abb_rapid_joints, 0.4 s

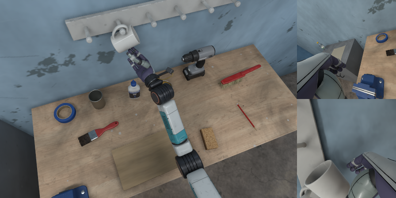R joints 47 38 23 74 21 -37 135, 638 -685 383, 86 -9 51, 29 -72 -62, 92, tips 15 -6 122, 21 100 120, 4 102 123, -13 102 119, -28 99 100. L joints 103 5 -57 87 59 -115 66, 516 -69 410, 0 0 -100, -100 0 0, 93, tips 15 10 122, 21 -103 119, 4 -105 123, -13 -106 119, -28 -101 98. Torso joints 423. Camera 364 -233 998, 17 -41 -89, -91 -42 2
T_ROB_R: MoveAbsJ [46.8,37.8,23.4,73.7,20.5,-37.0,134.9], vmax, fine, tool0;
T_ROB_R: g_MoveTo 92.3;
T_ROB_R: Set_thumb [15.1,-6.3,122.1];
T_ROB_R: Set_index [20.8,100.5,120.0];
T_ROB_R: Set_middle [4.3,101.5,123.0];
T_ROB_R: Set_ring [-12.7,102.1,119.2];
T_ROB_R: Set_little [-28.3,99.0,99.8];
T_ROB_L: MoveAbsJ [103.5,5.4,-56.8,86.5,58.9,-115.4,66.2], vmax, fine, tool0;
T_ROB_L: g_MoveTo 93.1;
T_ROB_L: Set_thumb [15.0,9.7,122.0];
T_ROB_L: Set_index [21.3,-103.4,119.1];
T_ROB_L: Set_middle [4.0,-104.9,122.9];
T_ROB_L: Set_ring [-12.6,-105.6,119.4];
T_ROB_L: Set_little [-28.4,-101.5,98.4];
Set_torso [422.6];

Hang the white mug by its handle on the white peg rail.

T_ROB_R: MoveAbsJ [33.9,32.9,30.2,93.3,17.3,-44.3,139.7], vmax, fine, tool0;
T_ROB_R: Set_thumb [15.2,-7.2,122.1];
T_ROB_R: Set_index [20.8,100.5,120.3];
T_ROB_R: Set_middle [4.4,101.6,123.0];
T_ROB_R: Set_ring [-12.6,101.8,119.3];
T_ROB_R: Set_little [-28.3,99.0,99.3];
T_ROB_L: MoveAbsJ [103.2,5.5,-56.9,86.7,58.8,-115.3,66.2], vmax, fine, tool0;
Set_torso [424.4];
